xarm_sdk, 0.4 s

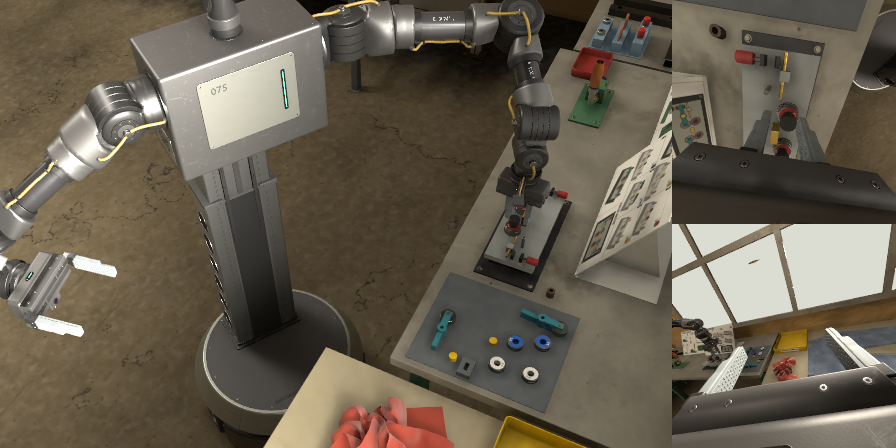R 452 -439 464, 70 71 -7, 71 -70 -5, 110. L 433 513 117, 0 0 -100, -89 -46 0, 36. Camera 1327 -417 1435, -61 30 -73, 49 87 -5
right.set_servo_cartesian([451.8, -439.2, 464.2, -146.5, -85.2, 11.8])
right.set_gripper_position(850)
left.set_servo_cartesian([432.9, 513.0, 117.2, -179.8, 0.0, -62.3])
left.set_gripper_position(276)

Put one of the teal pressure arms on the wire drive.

right.set_servo_cartesian([453.0, -440.1, 463.0, -145.8, -85.2, 11.1])
left.set_servo_cartesian([516.8, 479.2, 118.4, -180.0, 0.0, -28.0])
left.set_gripper_position(306)
